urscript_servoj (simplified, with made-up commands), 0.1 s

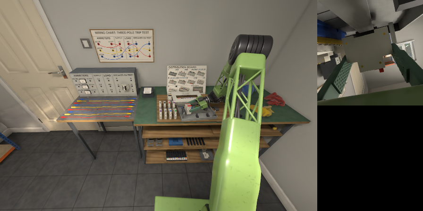R joints 17 48 105 57 79 25, 787 -9 81, -15 90 -41, -99 -16 0, 80. Torso joints 581. Base. Head 3 38. Camera 26 199 694, 78 4 -62, 6 -100 0
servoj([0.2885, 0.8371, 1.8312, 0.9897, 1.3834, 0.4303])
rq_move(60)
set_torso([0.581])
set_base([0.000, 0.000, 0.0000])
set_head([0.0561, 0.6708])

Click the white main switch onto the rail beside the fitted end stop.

servoj([0.2784, 0.8429, 1.8415, 1.0004, 1.3720, 0.4196])
rq_move(99)
set_base([0.000, 0.000, -0.0001])
